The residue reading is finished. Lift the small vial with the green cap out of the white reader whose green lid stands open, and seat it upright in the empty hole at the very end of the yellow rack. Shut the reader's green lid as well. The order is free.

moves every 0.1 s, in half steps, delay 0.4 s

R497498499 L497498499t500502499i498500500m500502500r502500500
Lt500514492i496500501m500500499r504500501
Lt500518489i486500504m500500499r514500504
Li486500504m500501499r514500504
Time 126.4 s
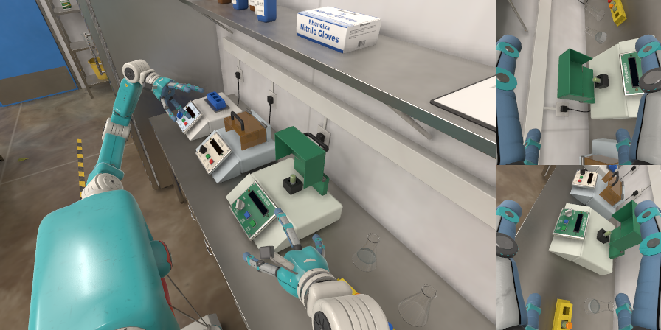C540 R511619328472548583596507528126t500427623i572500623m500572623r428500623e510656251 L442608461581541459446526420126t500573623i573500623m500427623r427500623e358646483

Li486500503m500503500r514500503
Li486500502m500504500r514500502
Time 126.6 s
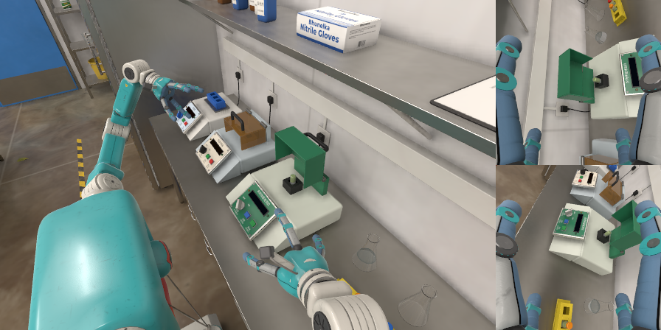C540 R511619328472548583596507528126t500427623i572500623m500572623r428500623e510656251 L442608461581541459446526420126t500573623i572500623m500428623r428500623e358646483

Lt500501499i485500502m500505501r515500502
Li486500501m500505501r514500501
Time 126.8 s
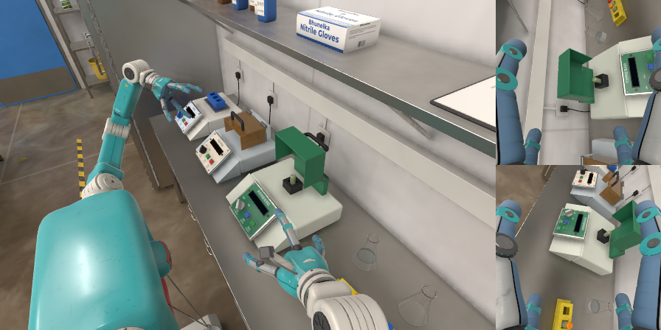C540 R511619328472548583596507528126t500427623i572500623m500572623r428500623e510656251 L442608461581541459446526420126t500587615i565500625m500428623r435500625e357646483

Li489500500m500505501r511500500
hold
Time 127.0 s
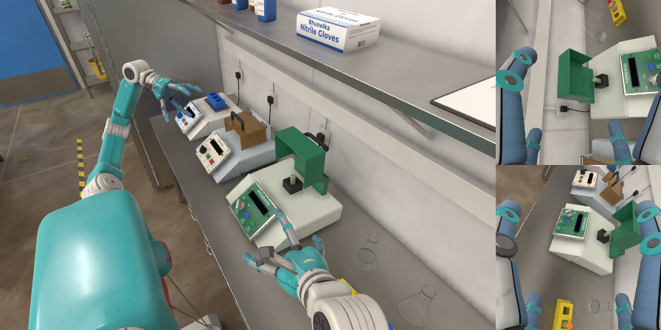C540 R511619328472548583596507528126t500427623i572500623m500572623r428500623e510656251 L442608461581541459446526420126t500590613i559500627m500430622r441500627e357646483

Li495500499m500502500r505500499
Li496500499r504500499
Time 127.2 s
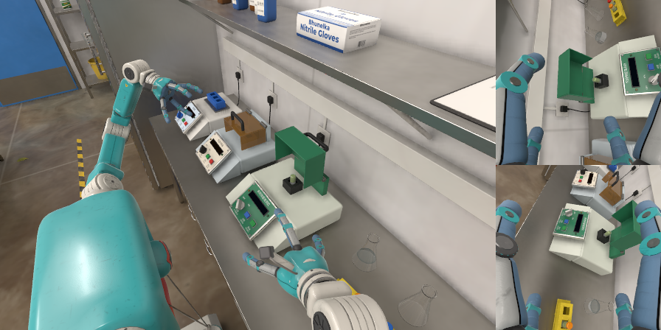C540 R511619328472548583596507528126t500427623i572500623m500572623r428500623e510656251 L442608461581541459446526420126t500591612i551500628m500432623r449500628e357646483

Li496500499r504500499
Li496500498r504500498
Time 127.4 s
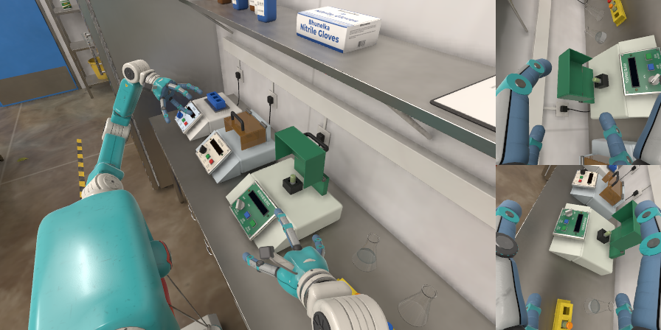C540 R511619328472548583596507528126t500427623i572500623m500572623r428500623e510656251 L442608461581541459446526420126t500591612i542500628m500436623r458500628e357646483

Li496500498r504500498
Li496500498r504500498
L497494499i496500498r504500498
Li496500498r504500498
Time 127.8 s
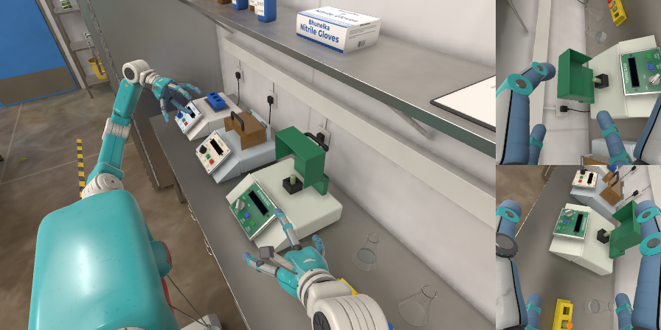C540 R511619328472548583596507528126t500427623i572500623m500572623r428500623e510656251 L442608461581541459446526420126t500591612i537500627m500437623r463500627e357646483

hold
hold
Rt500492496i500500499m500500499r500500499
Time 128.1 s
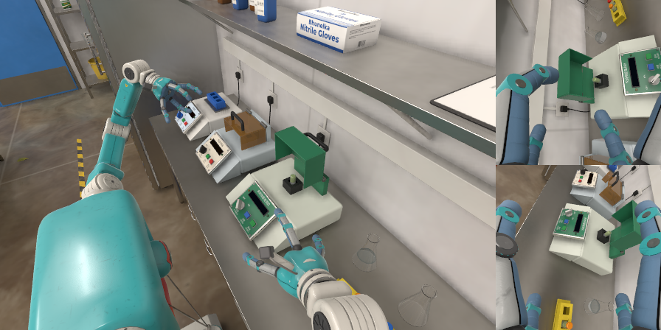C540 R511619328472548583596507528126t500427623i572500623m500572623r428500623e510656251 L442608461581541459446526420126t500591612i534500625m500437623r466500625e357646483

Rt500481489i490500503r510500503
Ri486500504r514500504
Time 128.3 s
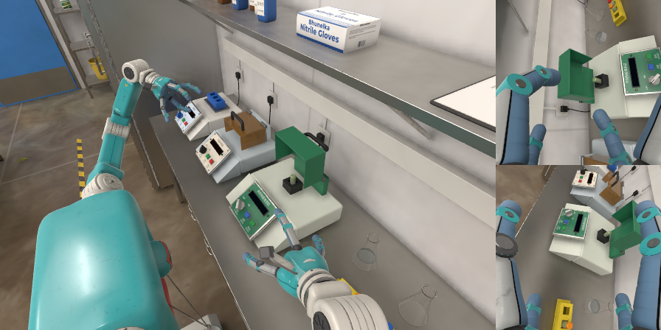C540 R511619328472548583596507528126t500427623i572500623m500572623r428500623e510656251 L442607461581541459446526420126t500591612i531500624m500437623r469500624e357645483

Rt500489492i486500504m500498500r514500504
Ri486500503m500497500r514500503
Ri485500502m500496500r515500502
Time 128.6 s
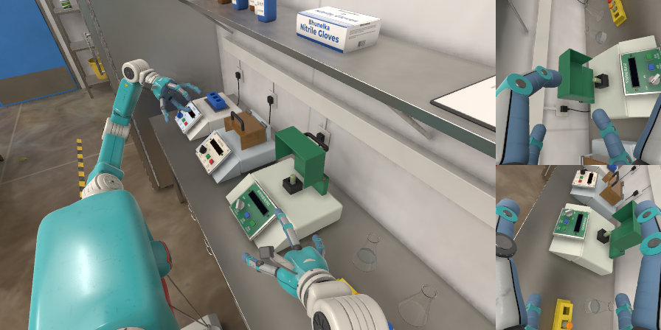C540 R511619328472548583596507528126t500424621i572500623m500572623r428500623e510656251 L442607461581541459446526420126t500591612i530500623m500437623r470500623e357645483

Ri486500501m500496500r514500501
Ri489500501m500495501r511500501
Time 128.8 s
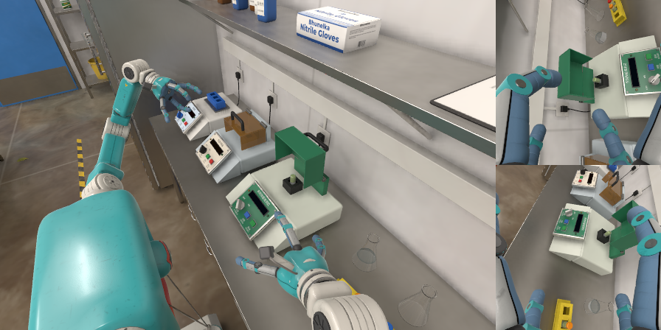C540 R511619328472548583596507528126t500412615i566500625m500572623r434500625e510656251 L442607461581541459446526420126t500591612i530500623m500437623r470500623e357645483

Ri491500500m500495501r509500500
Ri493500499m500496500r507500499
